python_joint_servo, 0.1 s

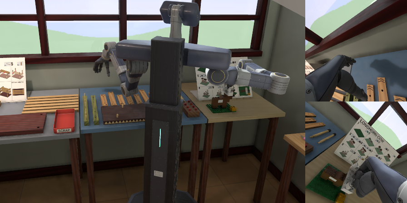R joints 77 84 -90 105 85 -47 -1, 499 -271 150, 11 5 -99, 87 47 12, 0, tips 22 43 82, 17 46 124, 6 43 74, -10 40 66, -22 39 60. L joints 34 48 16 90 -18 -98 3, 434 579 167, 0 0 -100, -50 -87 0, 96, tips 15 12 123, 21 -106 124, 4 -106 125, -13 -107 122, -28 -104 102. Torso joints 525. Base. Camera -1363 -300 804, 88 25 -39, 29 -96 3
right.servo_j([1.350, 1.470, -1.578, 1.833, 1.480, -0.822, -0.020])
right.gripper.move(0.000)
right.move_thumb(0.022, 0.043, 0.082)
right.move_index(0.017, 0.046, 0.124)
right.move_middle(0.006, 0.043, 0.074)
right.move_ring(-0.010, 0.040, 0.066)
right.move_little(-0.022, 0.039, 0.060)
left.servo_j([0.591, 0.831, 0.273, 1.567, -0.321, -1.715, 0.049])
left.gripper.move(0.096)
left.move_thumb(0.015, 0.012, 0.123)
left.move_index(0.021, -0.106, 0.124)
left.move_middle(0.004, -0.106, 0.125)
left.move_ring(-0.013, -0.107, 0.122)
left.move_little(-0.028, -0.104, 0.102)
torso.move(0.525)
base.move(0.000, 0.000, 0.000)

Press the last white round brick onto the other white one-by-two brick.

right.servo_j([1.355, 1.440, -1.615, 1.823, 1.459, -0.774, -0.036])
right.move_thumb(0.022, 0.044, 0.080)
right.move_index(0.017, 0.049, 0.125)
right.move_ring(-0.010, 0.040, 0.067)
left.servo_j([0.592, 0.834, 0.272, 1.567, -0.322, -1.719, 0.048])
torso.move(0.524)
